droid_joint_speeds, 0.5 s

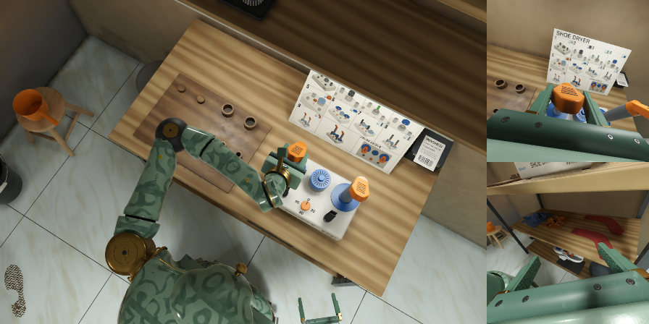R joints -25 20 3 83 132 -53 71, 287 -258 702, 68 63 -37, 70 -71 5, 110. L joints 101 25 -94 117 76 -115 -44, 548 78 1129, 83 9 -55, 11 -99 1, 54. Torso joints 356. Base. Camera 148 -31 2266, 24 18 -95, 60 -80 0

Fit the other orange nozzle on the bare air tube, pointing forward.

[0.00, 0.00, 0.00, 0.00, 0.00, 0.00, 0.00, 0.00, -0.02, 0.00, -0.01, 0.00, -0.02, 0.01, 0.00, 0.60, 0.000, 0.000, 0.000, 0.000]
